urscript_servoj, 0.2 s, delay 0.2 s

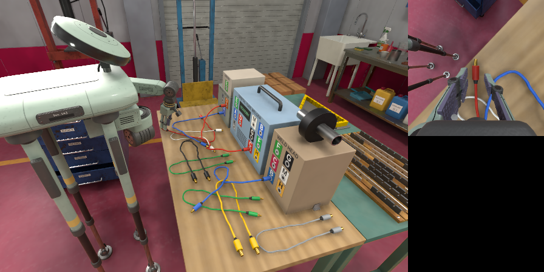R joints -107 107 69 145 68 102 22, 422 181 866, -12 23 -97, 88 48 0, 35. Torso joints 564. Base. Camera 63 -882 1549, 41 71 -57, 86 -50 0
servoj([-1.8705, 1.8727, 1.1957, 2.5238, 1.1906, 1.7749, 0.3813])
rq_move(181)
set_torso([0.564])
set_base([0.000, 0.000, 0.0000])

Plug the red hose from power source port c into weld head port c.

servoj([-1.8684, 1.8504, 1.2738, 2.5519, 1.2621, 1.7443, 0.3602])
set_base([0.000, 0.000, 0.0004])
